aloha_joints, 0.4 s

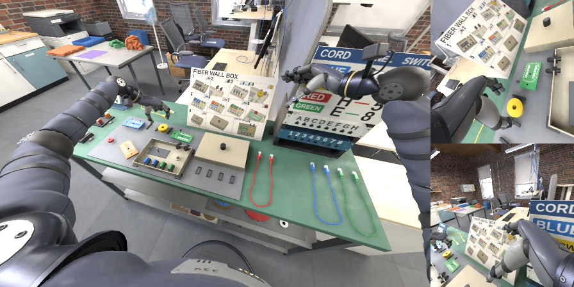R joints 56 44 -31 108 -107 58 -131, 586 -114 333, 12 75 -65, 95 11 30, 96, tips 15 -12 123, 21 106 124, 4 106 125, -13 107 122, -28 104 102. L joints 64 54 -55 59 100 -70 -55, 627 415 91, 0 0 -100, -65 76 0, 60, tips 15 -9 125, 23 -85 126, 6 -84 125, -10 -40 65, -21 -39 59. Torso joints 704. Base. Camera 126 17 562, 64 14 -76, 21 -98 0
[1.120, 0.951, -0.969, 1.033, 1.750, -1.219, -0.952, 0.63, 0.015, -0.009, 0.125, 0.023, -0.085, 0.126, 0.006, -0.084, 0.125, -0.010, -0.040, 0.065, -0.021, -0.039, 0.059, 0.986, 0.768, -0.542, 1.888, -1.872, 1.014, -2.287, 1.00, 0.015, -0.012, 0.123, 0.021, 0.106, 0.124, 0.004, 0.106, 0.125, -0.013, 0.107, 0.122, -0.028, 0.104, 0.102, 0.704, 0.000, 0.000, 0.000]

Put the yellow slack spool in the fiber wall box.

[1.101, 0.947, -1.013, 1.015, 1.784, -1.166, -0.986, 0.66, 0.015, -0.008, 0.124, 0.023, -0.086, 0.125, 0.006, -0.086, 0.125, -0.010, -0.040, 0.066, -0.021, -0.040, 0.059, 0.987, 0.767, -0.542, 1.888, -1.872, 1.015, -2.287, 1.00, 0.015, -0.012, 0.123, 0.021, 0.106, 0.124, 0.004, 0.106, 0.125, -0.013, 0.107, 0.122, -0.028, 0.104, 0.102, 0.704, 0.000, 0.000, 0.000]
